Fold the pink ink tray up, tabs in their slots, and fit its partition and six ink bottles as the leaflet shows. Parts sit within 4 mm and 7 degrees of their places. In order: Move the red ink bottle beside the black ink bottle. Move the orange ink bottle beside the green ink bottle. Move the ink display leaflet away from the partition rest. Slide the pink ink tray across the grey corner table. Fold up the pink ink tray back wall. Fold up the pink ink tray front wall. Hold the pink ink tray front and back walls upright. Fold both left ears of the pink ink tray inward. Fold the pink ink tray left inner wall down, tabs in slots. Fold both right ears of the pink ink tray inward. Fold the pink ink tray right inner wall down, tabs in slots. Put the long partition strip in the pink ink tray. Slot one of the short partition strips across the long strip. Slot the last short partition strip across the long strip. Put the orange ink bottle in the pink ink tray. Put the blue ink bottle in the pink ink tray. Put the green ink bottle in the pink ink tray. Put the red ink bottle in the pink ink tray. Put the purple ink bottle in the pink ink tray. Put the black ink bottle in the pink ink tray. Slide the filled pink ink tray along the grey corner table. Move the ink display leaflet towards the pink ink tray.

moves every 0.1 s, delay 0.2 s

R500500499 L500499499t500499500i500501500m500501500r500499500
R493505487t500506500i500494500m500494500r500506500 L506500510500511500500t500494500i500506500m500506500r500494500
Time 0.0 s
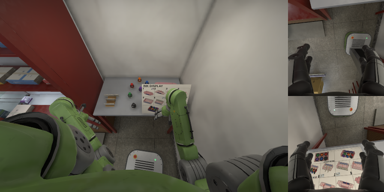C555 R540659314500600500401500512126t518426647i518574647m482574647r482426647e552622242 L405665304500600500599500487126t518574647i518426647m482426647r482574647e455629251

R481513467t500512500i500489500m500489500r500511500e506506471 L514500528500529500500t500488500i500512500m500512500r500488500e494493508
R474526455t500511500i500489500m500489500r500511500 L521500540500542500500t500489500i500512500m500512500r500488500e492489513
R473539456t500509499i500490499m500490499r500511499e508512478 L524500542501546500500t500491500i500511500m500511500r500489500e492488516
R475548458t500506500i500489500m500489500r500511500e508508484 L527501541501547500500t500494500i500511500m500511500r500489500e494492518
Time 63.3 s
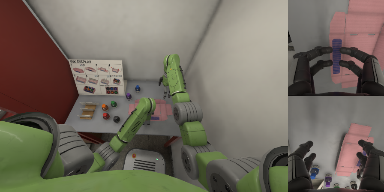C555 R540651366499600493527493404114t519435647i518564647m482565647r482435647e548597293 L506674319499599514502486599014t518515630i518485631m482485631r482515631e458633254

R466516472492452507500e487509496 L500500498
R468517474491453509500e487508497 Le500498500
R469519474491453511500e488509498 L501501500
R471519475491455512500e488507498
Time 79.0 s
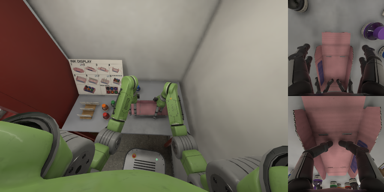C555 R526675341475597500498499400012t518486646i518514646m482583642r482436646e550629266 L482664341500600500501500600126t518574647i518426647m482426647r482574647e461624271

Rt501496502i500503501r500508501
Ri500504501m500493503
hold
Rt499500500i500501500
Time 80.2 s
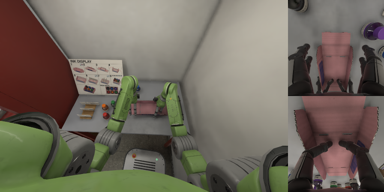C555 R526675341476597500498500400014t518484647i518514647m482574645r482438645e550630266 L482664341500600500501500600126t518574647i518426647m482426647r482574647e461624271

Rm500496501
Rt500502500i500501500m500495501
R500503498t500502500m500494501
Ri500499501r500504501
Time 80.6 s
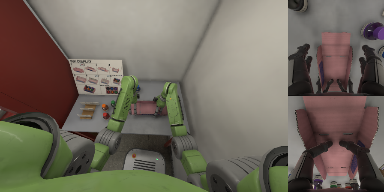C555 R526675341476597501498500400014t518485646i518516646m482572645r482439645e550630266 L482664341500600500501500600126t518574647i518426647m482426647r482574647e461624270

hold
hold
Rt500499500i500499500m500497501
R500503498t500497500i500498500m500496501
Rt500496500m500489502r500503502
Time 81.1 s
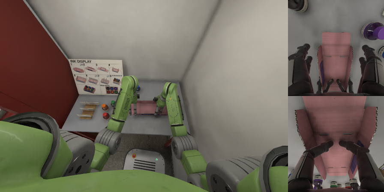C555 R526675341476597501498500400012t518487647i518515646m482569645r482439646e550630266 L482664341500600500501500600126t518574647i518426647m482426647r482574647e461624270

Rt500496501i500498501r500505503
Rr500507503
Rt501498501r500510503
Rt501500501i500500501r500512502
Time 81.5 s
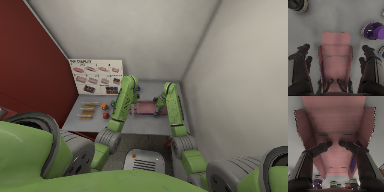C555 R526675341476597500498500400014t518484646i518514646m482563646r482438647e550630266 L482664341500600500501500600126t518574647i518426647m482426647r482574647e461624271

Rt501503501r500511501
hold
Rt499502499i500500499r500498498
Rt499502498r500496497
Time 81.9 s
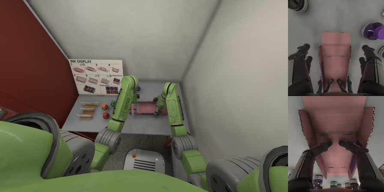C555 R526675341476597501498500400014t519484648i518515647m482562646r482443648e550630266 L482664341500600500501500600126t518574647i518426647m482426647r482574647e461624271

Rt499502497i500499498r500494496
Rt499502497
Rr500500499
Rt500499501i500500502r500506503
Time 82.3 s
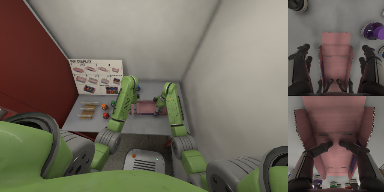C555 R526675341476597500498500400012t518486645i518514645m482562646r482437644e550630265 L482664341500600500501500600126t518574647i518426647m482426647r482574647e461624270

hold
L501507500t500495500i500506500m500506500r500494500e500500500
L501521500t500489500i500511500m500511500r500488500
L500527499t500489500i500512500m500512500r500489500
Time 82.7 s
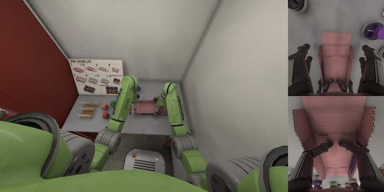C555 R526675341476597500498500400012t518486646i518514646m482562646r482437645e550630266 L482664341500600500501500600126t518574647i518426647m482426647r482574647e461624270

L500520499500500500500t500491499i500511499m500511499r500490499
Rt501500501i500501501 L500509500t500494500i500511500m500511500r500489500
Ri500502502r500508502 Lt500494500i500511500m500511500r500489500
Ri500503502r500511502 Lt500494500i500512500m500499500r500501500
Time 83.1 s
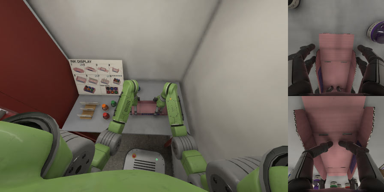C555 R526675341476597500498500400012t518486646i518514646m482562647r482438646e550630265 L482673341500600500501500600103t518561647i518441647m482441647r482561647e461627270

Rt500499501r500512502 Lt500493500i500512500m500497500
Rt500498501i500504502r500512501 L501500499t500493500i500512500
Rt500497501 Lt500492500i500512500
Lt500492500i500512500
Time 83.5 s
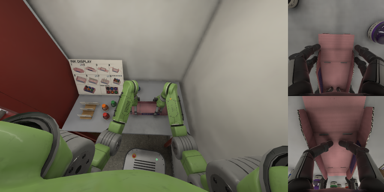C555 R526675341476597501498500400012t518486647i518514647m482561647r482442647e550630265 L482673341500600500501500600082t518553647i518455647m482442647r482559647e461628269

Lt500493500i500512500
Lt500494500i500512500
Lt500495500i500505500
Lt500496500i500505500
